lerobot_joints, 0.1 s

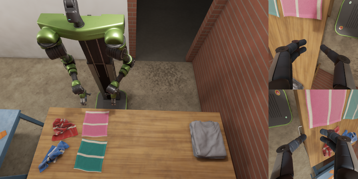R joints -25 -34 130 7 -111 27, 262 -149 938, 42 1 -91, 91 0 42, 37, tips 0 -27 146, 12 26 146, -12 26 146. L joints -25 -34 130 7 -109 27, 261 150 937, 43 0 -90, -90 -1 -43, 37, tips 0 28 146, 12 -26 147, -12 -26 147. Torso joints 759. Base. Camera 801 356 2293, -46 0 -89, -2 100 0
{"right_j1.pos": -25.3, "right_j2.pos": -33.6, "right_j3.pos": 130.5, "right_j4.pos": 7.1, "right_j5.pos": -110.7, "right_j6.pos": 26.7, "right_grip.pos": 29, "right_thumb_x.pos": 0.0, "right_thumb_y.pos": -27.4, "right_thumb_z.pos": 145.6, "right_index_x.pos": 11.5, "right_index_y.pos": 26.4, "right_index_z.pos": 146.5, "right_middle_x.pos": -11.5, "right_middle_y.pos": 26.4, "right_middle_z.pos": 146.4, "left_j1.pos": -25.2, "left_j2.pos": -34.5, "left_j3.pos": 130.5, "left_j4.pos": 6.7, "left_j5.pos": -109.0, "left_j6.pos": 27.2, "left_grip.pos": 29, "left_thumb_x.pos": 0.0, "left_thumb_y.pos": 27.7, "left_thumb_z.pos": 145.6, "left_index_x.pos": 11.5, "left_index_y.pos": -26.4, "left_index_z.pos": 146.5, "left_middle_x.pos": -11.5, "left_middle_y.pos": -26.1, "left_middle_z.pos": 146.8, "t1.pos": 759.2, "forward.pos": 0.0, "left.pos": 0.0, "turn_left.pos": 0.0}

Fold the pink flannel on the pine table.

{"right_j1.pos": -25.8, "right_j2.pos": -33.6, "right_j3.pos": 130.5, "right_j4.pos": 7.1, "right_j5.pos": -110.7, "right_j6.pos": 27.2, "right_grip.pos": 29, "right_thumb_x.pos": 0.0, "right_thumb_y.pos": -28.0, "right_thumb_z.pos": 145.5, "right_index_x.pos": 11.5, "right_index_y.pos": 26.6, "right_index_z.pos": 146.4, "right_middle_x.pos": -11.5, "right_middle_y.pos": 26.5, "right_middle_z.pos": 146.3, "left_j1.pos": -24.9, "left_j2.pos": -34.7, "left_j3.pos": 130.5, "left_j4.pos": 6.7, "left_j5.pos": -108.9, "left_j6.pos": 26.9, "left_grip.pos": 29, "left_thumb_x.pos": 0.0, "left_thumb_y.pos": 27.8, "left_thumb_z.pos": 145.6, "left_index_x.pos": 11.5, "left_index_y.pos": -26.5, "left_index_z.pos": 146.5, "left_middle_x.pos": -11.5, "left_middle_y.pos": -26.2, "left_middle_z.pos": 146.8, "t1.pos": 759.2, "forward.pos": 25.8, "left.pos": -36.1, "turn_left.pos": 0.0}
